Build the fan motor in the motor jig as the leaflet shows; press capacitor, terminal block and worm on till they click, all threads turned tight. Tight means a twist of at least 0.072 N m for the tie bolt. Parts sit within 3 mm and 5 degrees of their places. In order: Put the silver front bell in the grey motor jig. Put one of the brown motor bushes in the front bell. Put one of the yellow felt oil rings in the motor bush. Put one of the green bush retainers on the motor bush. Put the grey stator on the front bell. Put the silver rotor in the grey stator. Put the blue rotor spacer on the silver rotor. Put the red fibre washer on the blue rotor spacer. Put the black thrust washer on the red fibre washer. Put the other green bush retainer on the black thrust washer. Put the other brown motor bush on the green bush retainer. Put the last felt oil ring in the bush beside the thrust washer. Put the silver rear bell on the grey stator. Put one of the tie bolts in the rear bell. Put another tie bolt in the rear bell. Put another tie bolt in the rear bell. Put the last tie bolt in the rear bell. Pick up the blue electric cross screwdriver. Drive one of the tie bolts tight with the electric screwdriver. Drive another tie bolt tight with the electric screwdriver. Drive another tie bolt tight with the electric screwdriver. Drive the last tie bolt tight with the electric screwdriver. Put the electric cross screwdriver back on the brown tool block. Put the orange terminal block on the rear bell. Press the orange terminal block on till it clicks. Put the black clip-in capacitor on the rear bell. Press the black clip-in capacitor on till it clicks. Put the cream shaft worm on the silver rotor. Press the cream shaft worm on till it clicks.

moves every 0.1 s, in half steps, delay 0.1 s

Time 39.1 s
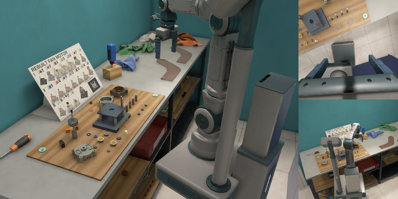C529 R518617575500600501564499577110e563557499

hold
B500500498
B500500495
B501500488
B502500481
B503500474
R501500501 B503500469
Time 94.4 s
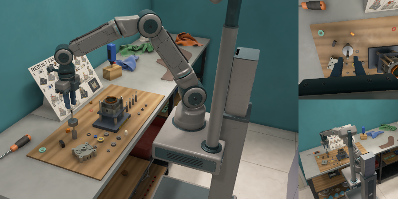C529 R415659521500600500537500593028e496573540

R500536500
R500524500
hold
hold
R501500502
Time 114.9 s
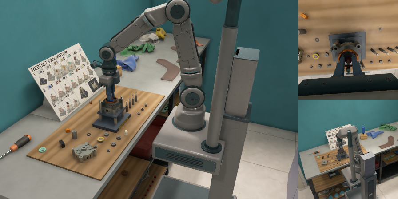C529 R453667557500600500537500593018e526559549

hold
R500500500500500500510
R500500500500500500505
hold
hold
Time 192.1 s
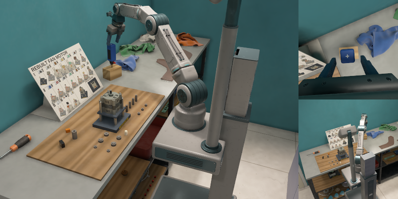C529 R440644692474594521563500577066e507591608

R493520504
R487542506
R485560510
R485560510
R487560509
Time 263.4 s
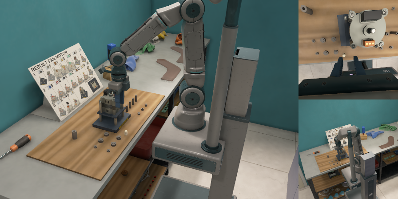C529 R467668538500600500537500593028e537557546

R530594467
R525578474
R514550484
R507524492
hold
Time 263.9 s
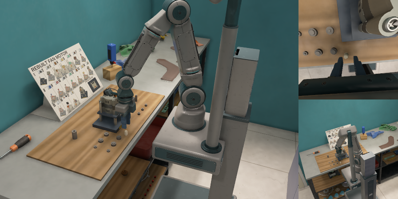C529 R473690531500600500537500593028e523560545

hold
hold
R498514496500500500494
R496528493
R496536493
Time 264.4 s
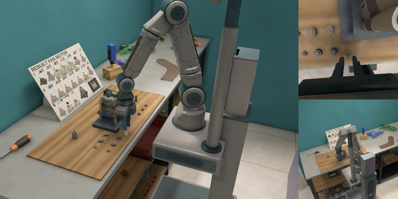C529 R473692530500600500537500593022e522560545

R498534496
R501526502
R501516502
R500506500
hold
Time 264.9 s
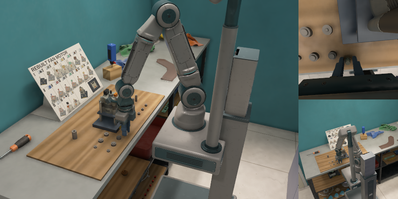C529 R473699529500600500537500593022e514563544

hold
R500500500500500500485
hold
hold
hold
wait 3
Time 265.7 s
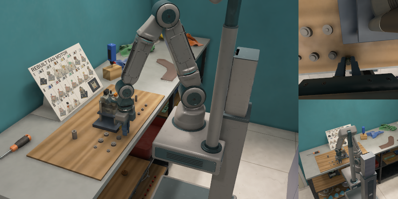C529 R473699529500600500537500593013e514563544

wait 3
R499474503
R496448506
R489422514
R484412521
R477404530
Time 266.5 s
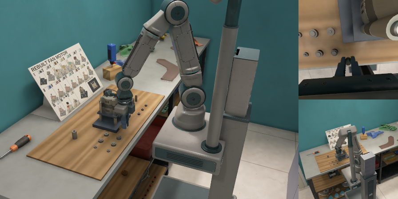C529 R472688531500600500537500593013e522560545

R477404534
R474404538
R472406538
R469412545
R463420552
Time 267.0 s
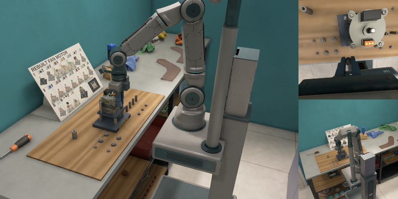C529 R465663540500600500537500593013e538557546

R455432563
R453442568
R459458561500500500500
R467470546
R481484525
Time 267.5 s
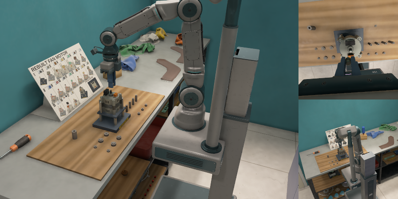C529 R455648555500600500537500593013e537557548

hold
hold
hold
R500518500
R501536502
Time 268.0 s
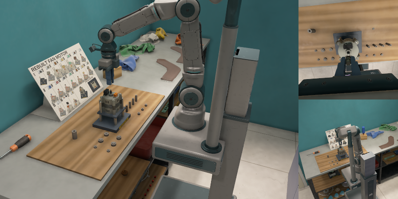C529 R454647557500600500537500593013e535558549

R501540502
R500530500
R500522500
R502520499
R500522500
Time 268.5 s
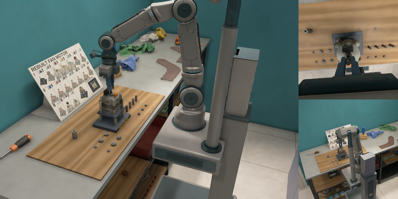C529 R454655557500600500537500593013e532558550

R500522500
hold
hold
hold
hold
R500500500500500500510
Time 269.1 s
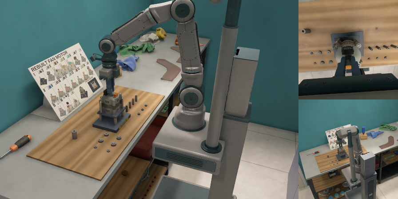C529 R454659557500600500537500593013e531558550

R500500500500500500506
hold
R500490500
R500480500
R500474500
